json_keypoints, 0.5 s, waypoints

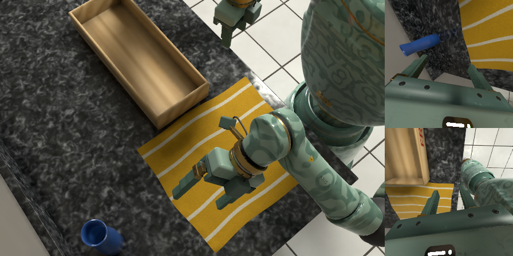R 376 -191 162, 0 0 -100, -96 -28 0, 49. L 658 62 136, 68 -7 -72, -60 51 -62, 99. Base. Camera 768 187 873, -23 -32 -92, -81 59 0
{"right": {"points": [375.4, -190.8, 282.0, 408.8, -181.4, 162.0, 342.6, -200.8, 161.9]}, "left": {"points": [575.5, 70.6, 222.9, 622.0, 91.8, 99.1, 693.4, 31.5, 172.7]}, "base": [0.0, 0.0, 0.000]}

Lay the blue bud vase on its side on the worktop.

{"right": {"points": [367.4, -184.1, 274.2, 397.6, -184.0, 154.2, 337.6, -184.9, 154.1]}, "left": {"points": [612.7, 61.3, 170.5, 712.3, 96.3, 89.5, 721.3, -8.0, 137.1]}, "base": [0.2, 0.5, -0.001]}
